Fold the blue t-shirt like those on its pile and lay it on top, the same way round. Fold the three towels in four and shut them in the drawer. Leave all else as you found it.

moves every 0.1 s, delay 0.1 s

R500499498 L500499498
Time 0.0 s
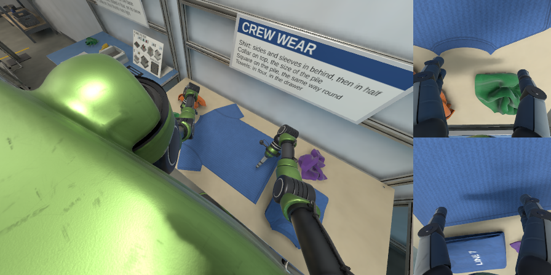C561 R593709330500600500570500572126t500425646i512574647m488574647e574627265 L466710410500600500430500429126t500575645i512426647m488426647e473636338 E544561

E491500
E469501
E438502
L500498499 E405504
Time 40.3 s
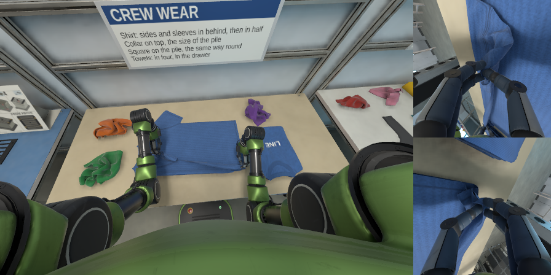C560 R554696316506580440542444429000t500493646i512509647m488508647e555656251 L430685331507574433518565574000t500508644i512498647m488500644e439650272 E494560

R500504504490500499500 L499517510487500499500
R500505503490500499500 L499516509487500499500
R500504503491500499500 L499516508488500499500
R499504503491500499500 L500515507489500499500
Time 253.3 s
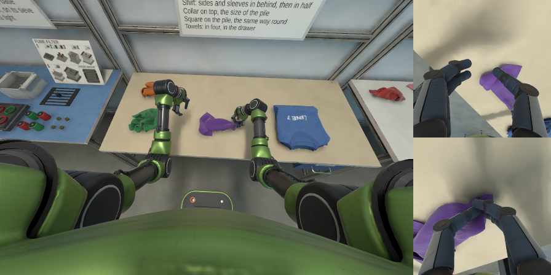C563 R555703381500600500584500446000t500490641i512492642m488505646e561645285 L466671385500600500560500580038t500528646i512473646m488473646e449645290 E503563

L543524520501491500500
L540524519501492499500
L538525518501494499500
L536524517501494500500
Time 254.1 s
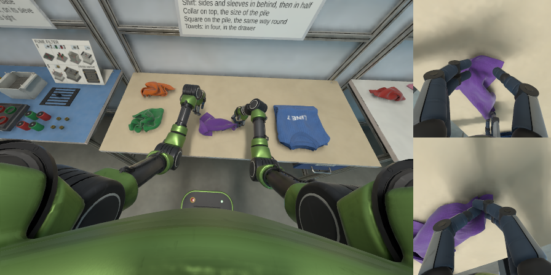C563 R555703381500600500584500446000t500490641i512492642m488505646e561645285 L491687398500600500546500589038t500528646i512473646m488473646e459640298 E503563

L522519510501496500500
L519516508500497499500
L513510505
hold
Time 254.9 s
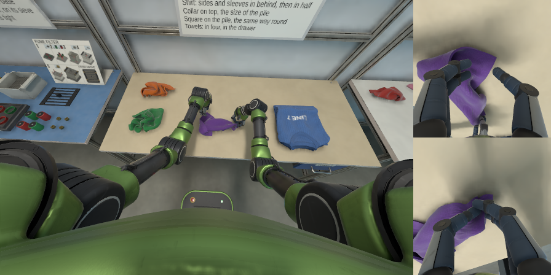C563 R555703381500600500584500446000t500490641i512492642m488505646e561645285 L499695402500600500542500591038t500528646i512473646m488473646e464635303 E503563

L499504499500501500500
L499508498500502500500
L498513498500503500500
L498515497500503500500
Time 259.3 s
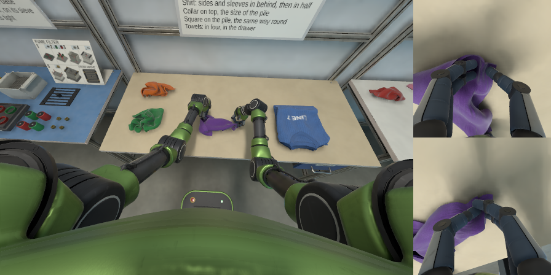C563 R555703381500600500584500446000t500490641i512492642m488505646e561645285 L498707401500600500548500588014t500514646i512484646m488483646e464635305 E503563

Lt500494500i500505500m500505500
Lt500494500i500505500m500505500
Lt500495500i500505500m500504500
Lt500498499i500505500m500505500
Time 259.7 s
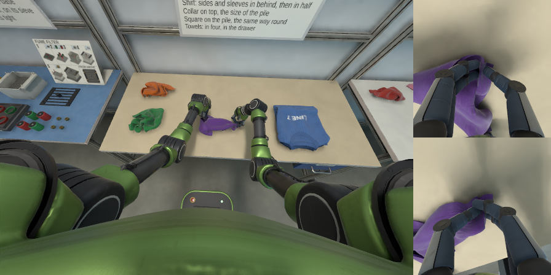C563 R555703381500600500584500446000t500490641i512492642m488505646e561645285 L498707402500600500548500588005t500510646i512487647m488487646e464635305 E503563

Lt500499499i500506500m500505500
Li500507499m500506500
Li500501499m500506499
L500503498m500507499
Lt500497499i500503499m500502499
Lt500485493i500514495m500511495
Lt500473484i500523489m500521489
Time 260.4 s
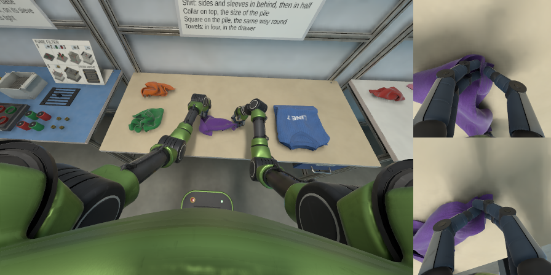C563 R555703381500600500584500446000t500490641i512492642m488505646e561645285 L498706401500600500548500588004t500511646i512489647m488491647e464635305 E503563

L499503497t500466476i500528484m500527484
Lt500467477i500527485
hold
L499503498t500468478m500525486
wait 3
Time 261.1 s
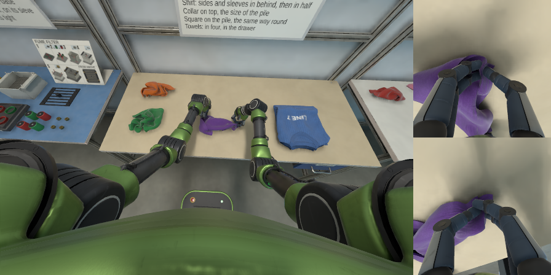C563 R555703381500600500584500446000t500490641i512492642m488505646e561645285 L498707401500600500548500588000t500509645i512492646m488493646e464635304 E503563

hold
hold
L499504498
hold
L499503498
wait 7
R499493500500499500500 L498496497
R498486500 L496488497
R497479500500498500500 L495480497500500499500
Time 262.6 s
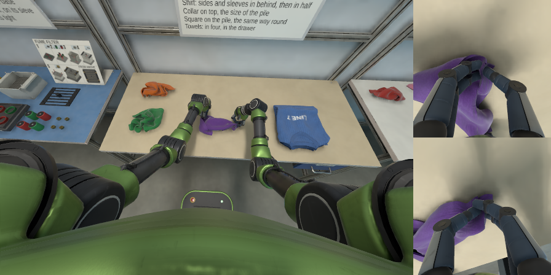C563 R555702381500600500584500446000t500490641i512492642m488505646e561645285 L498706401499600500548500588000t500509645i512492646m488493646e464635304 E503563

R496475499500498500500 L494473497
R495471499500497500500 L494469497
R494469500500497500500 L493467496
R493468500500497500500 L492465497500501500500
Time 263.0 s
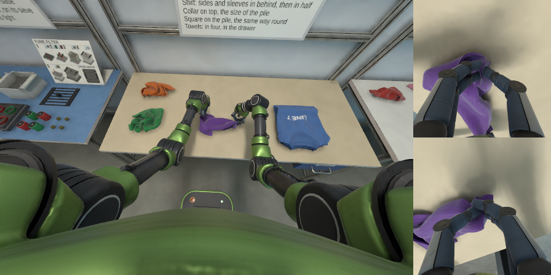C563 R554694381500600500586500448000t500490641i512492642m488505646e561645285 L496698400500600500548500588000t500508645i512492646m488493646e463637302 E503563

R491468501500497500500 L492463497
R490467500500497500500 L491462496
R489466500500497500500 L491462495500501500500
R489465500500497500500 L490462495
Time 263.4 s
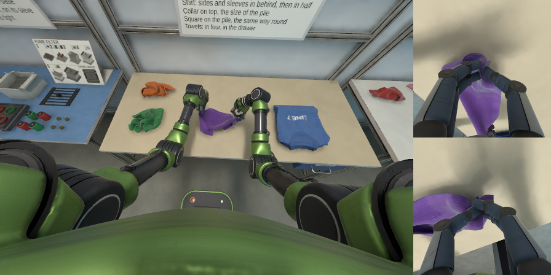C563 R551684381500600500587500451000t500490641i512492642m488505646e560644287 L494686399500600500549499587000t500508645i512492646m488493646e461638300 E503563

R489465501500496500500 L490462496500501500500
R489467501 L491463496499501500500
R489469501500497500500 L492465496
R490470501500497500500 L492467496500501500500
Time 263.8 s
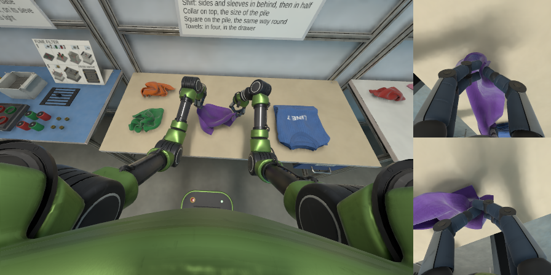C563 R547673382500600500589500454000t500490641i512492642m488504646e559642291 L491674398501600500550500587000t500508645i512492646m488493646e460638301 E503563

R491472500500497500500 L492469496500501500500
R492475500500497500500 L493472496
R493478500 L494476497500501500500
R495485499 L496483498
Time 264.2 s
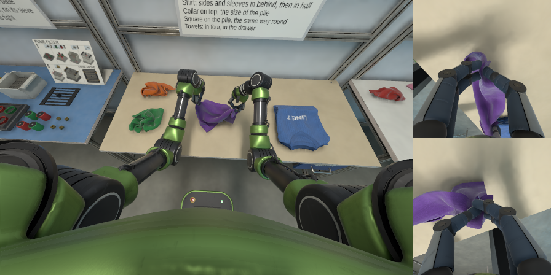C563 R545664382500600500590500457000t500490641i512492642m488504646e558640294 L488664397501600500551499586000t500508645i512492646m488493646e460637302 E503563

hold
hold
hold
R500499499
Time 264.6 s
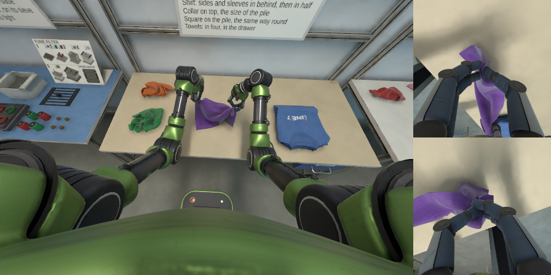C563 R544661382500600500591500458000t500490641i512492642m488504646e558639295 L488661397501600500551499586000t500508645i512492646m488493646e459636303 E503563

hold
hold
hold
hold
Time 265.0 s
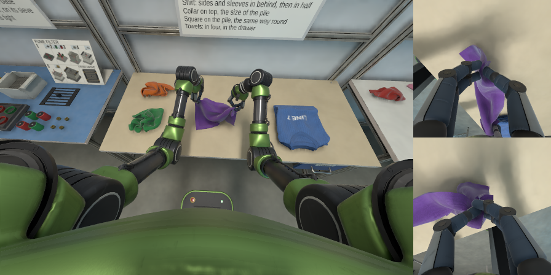C563 R544661382500600500591500458000t500490641i512492642m488504646e558639295 L488661397501600500551499586000t500508645i512492646m488493646e459636303 E503563

hold
hold
hold
hold
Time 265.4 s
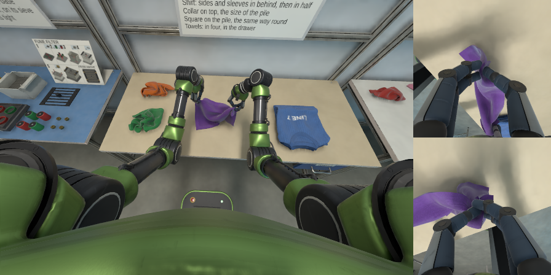C563 R544661382500600500591500458000t500490641i512492642m488504646e558639295 L488661397501600500551500586000t500508645i512492646m488493646e459636303 E503563

hold
hold
hold
hold
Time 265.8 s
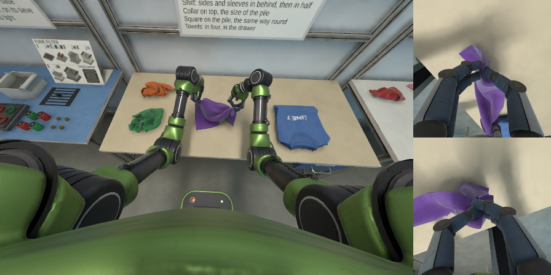C563 R544661382500600500591500458000t500490641i512492642m488504646e558639295 L488661397501600500551500586000t500508645i512492646m488493646e459636303 E503563

hold
R500499498 L500499497 B501500500
R499499496 L499499496 B502500500
R499499494 L499499494 B504499500
R498499493 L498500493 B506499500
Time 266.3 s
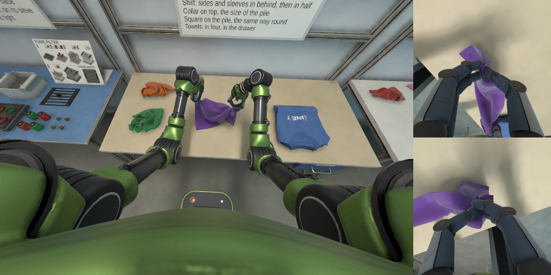C563 R544661382500600500591500458000t500490641i512492642m488504646e558639295 L488661397501600500551499586000t500508645i512492646m488493646e459637303 E503563

R498500491 L498500491 B507499500
R498500489 L498499489 B508499500
R497500486 L497499487 B510499500
R497499484 L497499484 B511499500
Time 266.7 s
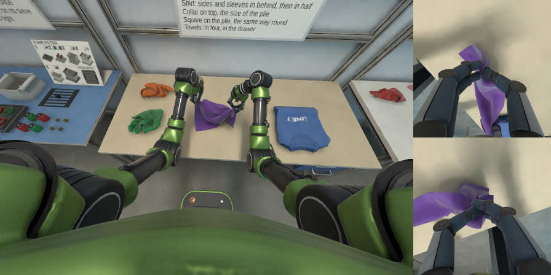C563 R543661380500600500591500458000t500490641i512492642m488504646e557641293 L487661394501600500551499586000t500508645i512492646m488493646e459638301 E503563

R497499484 L497499483 B512498501
R497499482 L497499482 B513498501
R497499481 L497500481 B514498500
R497500480 L497499480 B515498500
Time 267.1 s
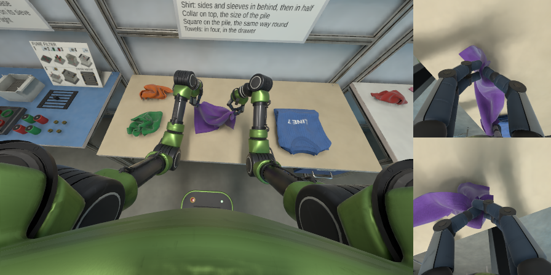C563 R543661375500600500591500458000t500490641i512492642m488504646e557643290 L487661390501600501551499586000t500508645i512492646m488493646e458641298 E503563

R496500479 L496499479 B515498500
R496499478 L496499479 B516498500
R496499477 L495500478 B516498500
R496499477 L496499477 B516497501
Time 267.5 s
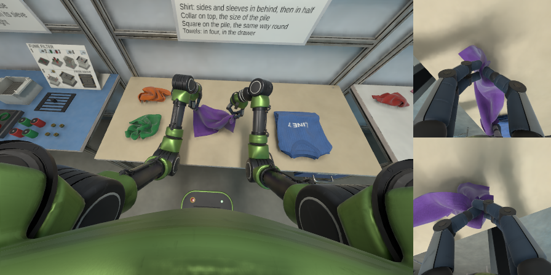C563 R541661368500600500591500458000t500490641i512492642m488504646e557646284 L485661383501600501551499586000t500508645i512492646m488493646e457644292 E503563

R496500478 L496500477 B516497501
R496499477 L496499477 B516498500
R496499478 L496500478499500500500 B516498500
R495499478 L495499479 B515498500
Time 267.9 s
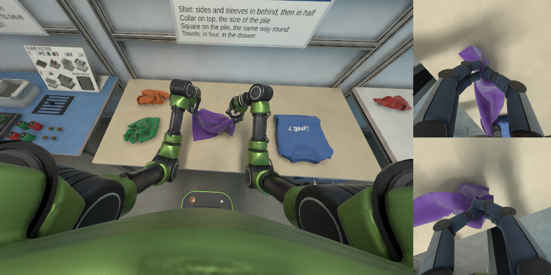C563 R540661361500600500591500458000t500490641i512492642m488504646e556648278 L484661376501600501551499586000t500508645i512492646m488493646e456647286 E503563

R495499479 L496499479 B515498500
R496500480 L497499480 B514498500
R497499481 L497499481 B513498501
R497499482 L497499483 B512498501
